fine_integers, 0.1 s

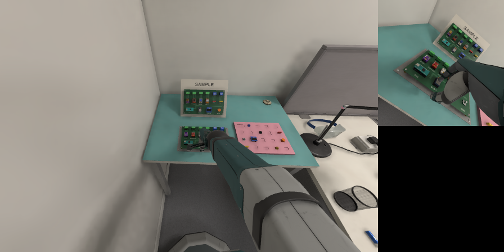R 48 595 49, -10 3 -99, 15 99 1, 22, tips 15 21 125, 15 73 126, 7 43 74. Base. Head 83 49. Camera -51 251 604, 7 65 -76, 99 -11 0
4821,59528,4934,-2318,-30269,-305,2169,1476,2138,12469,1529,7270,12617,650,4344,7444,0,0,0,14561,8612

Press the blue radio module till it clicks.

4778,59583,6678,-2330,-30280,-124,2188,1481,2147,12470,1438,7326,12626,571,4350,7430,-26,0,0,14578,8615
